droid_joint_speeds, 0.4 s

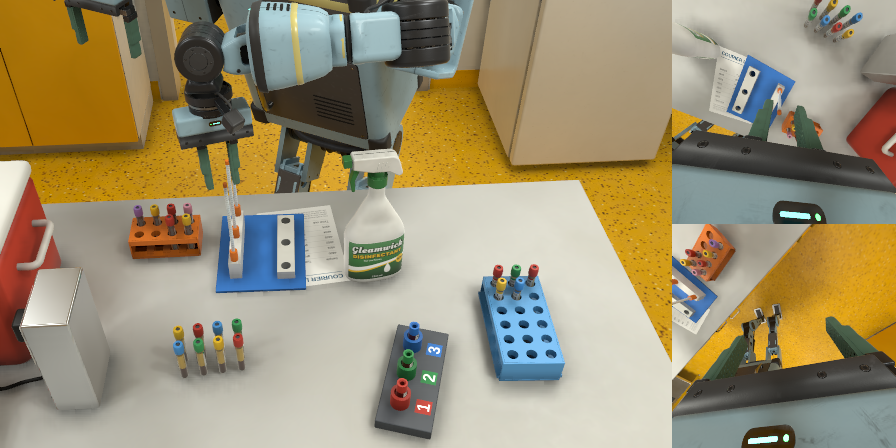R joints 8 136 32 123 136 -78 46, 338 -269 303, 0 0 -100, 0 -100 0, 110. L joints 135 16 -106 84 -71 88 -73, 519 76 237, 10 11 -99, 69 -73 -1, 30. Torso joints 470. Base. Camera 1258 617 960, -67 -31 -67, -42 91 0

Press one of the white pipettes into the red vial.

[0.00, -0.01, 0.00, 0.00, 0.00, 0.00, 0.00, 0.00, 0.00, 0.00, 0.00, 0.06, 0.00, -0.02, 0.07, 0.72, 0.000, 0.000, 0.000, 0.000]
